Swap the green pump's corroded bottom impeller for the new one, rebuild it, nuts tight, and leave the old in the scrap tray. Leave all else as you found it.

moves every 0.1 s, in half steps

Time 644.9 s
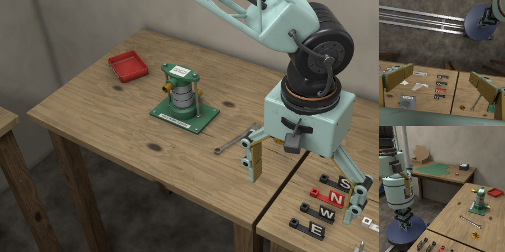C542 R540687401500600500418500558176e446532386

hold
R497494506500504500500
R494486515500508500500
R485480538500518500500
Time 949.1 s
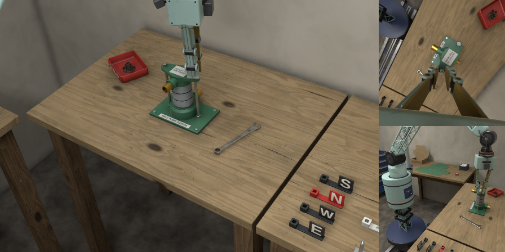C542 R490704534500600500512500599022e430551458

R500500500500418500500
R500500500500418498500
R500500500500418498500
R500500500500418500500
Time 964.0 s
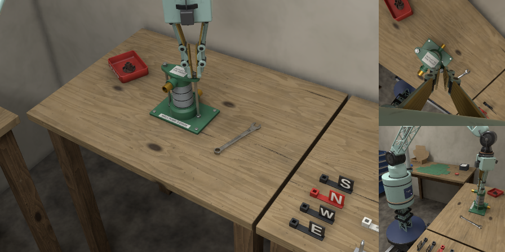C542 R490704534500600500599500486011e430551459

R500502500500566500510
R500502500500534500500
hold
R500500500500500500500
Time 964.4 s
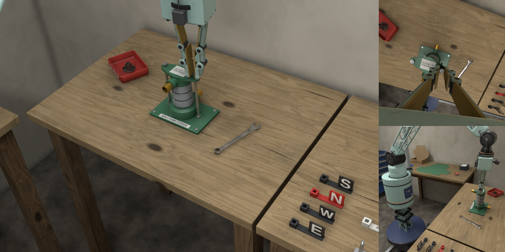C542 R490705534500600500590500457022e430552459

hold
hold
R500500500500484500500
R500500500500452500500
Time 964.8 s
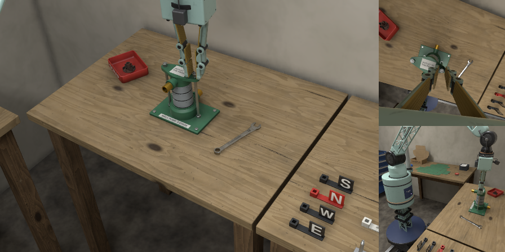C542 R490704534500600500592500461022e430552459

R500500500500426500500
R500500500500418500500
R500500500500418500500
R500500500500418502500
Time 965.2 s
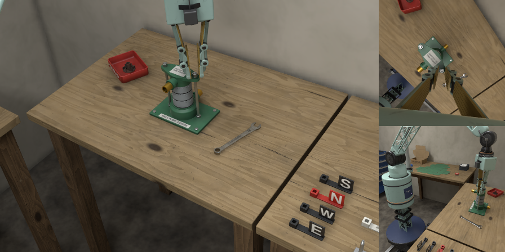C542 R490704534500600500599500510022e430551459

R500500500500418502500
R500502500500418500500
R500500500500418500500
R500500500500418500500
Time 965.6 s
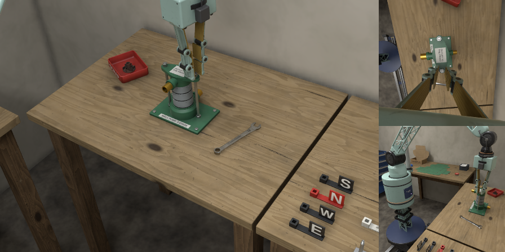C542 R490704534500600500569500572022e431552459

R500500500500420500500
R500500500500420500500
R500500500500418500500
R500500500500418500500
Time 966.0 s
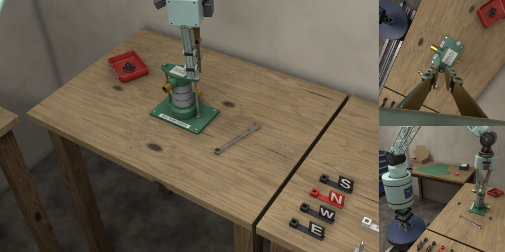C542 R490704534500600500515500599022e430552459

R500500500500418500500
R500500500500418500500
R500500500500418500500
R500500500500418500500
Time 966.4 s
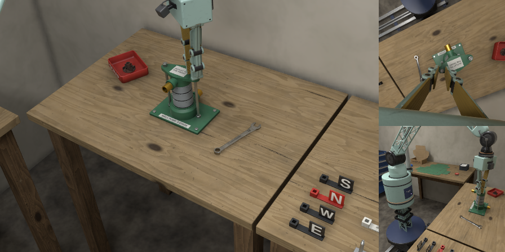C542 R490704534500600500455500589022e430551459

R500500500500420500500
R500500500500420500500
R500500500500418500500
R500500500500418500500
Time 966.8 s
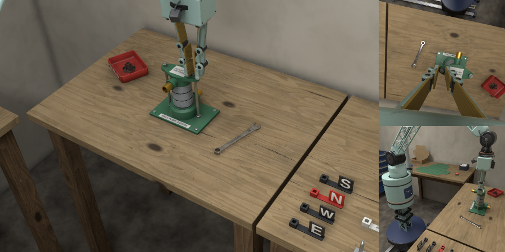C542 R490704534500600500411500546022e430551459

R500500500500418500500
R500500500500418500500
R500500500500418500500
R500500500500418500500
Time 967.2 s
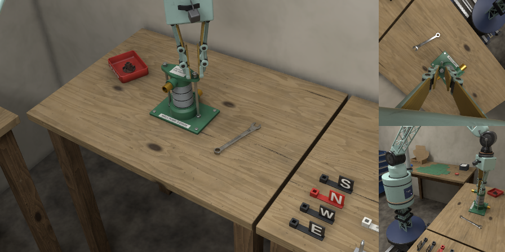C542 R490704534500600500401500486022e430551459

R500500500500418500500
R500500500500418500500
R500500500500420500500
R500500500500420500500
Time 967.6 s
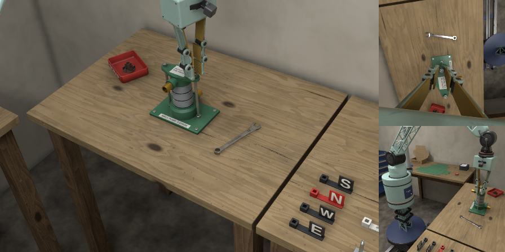C542 R490704534500600500427500431022e430551459

R500500500500418500500
R500500500500418500500
R500500500500418500500
R500500500500418500500
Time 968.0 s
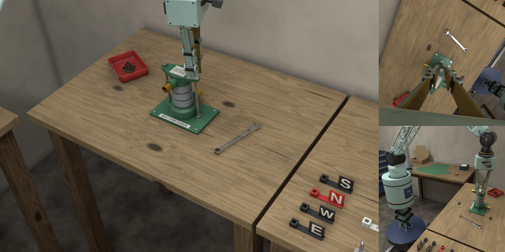C542 R490704534500600500481500402022e430551459

R500500500500440500500
R500500500500474500500
hold
hold
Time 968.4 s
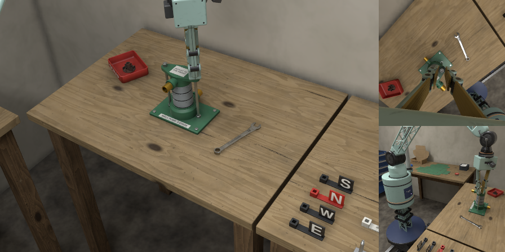C542 R490705534500600500508500400022e430552459

R500500500500500500478
hold
hold
hold
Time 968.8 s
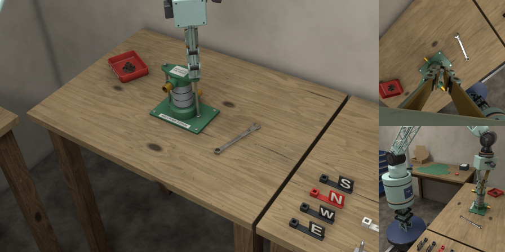C542 R490705534500600500508500400012e430552459

hold
hold
hold
R500500500500522500500
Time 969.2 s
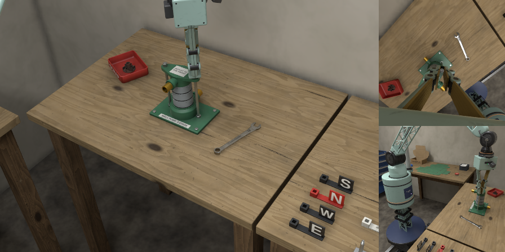C542 R490705534500600500506500400011e430552459

R500500500502556500500
R500500500502576500500
R500500500500582500500
R500500500500582500500
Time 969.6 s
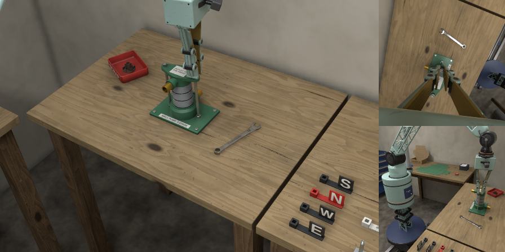C542 R490705534500600500459500409011e430551459

R500500500500582500500
R500500500500582500500
R500500500500580500500
R500500500500580500500
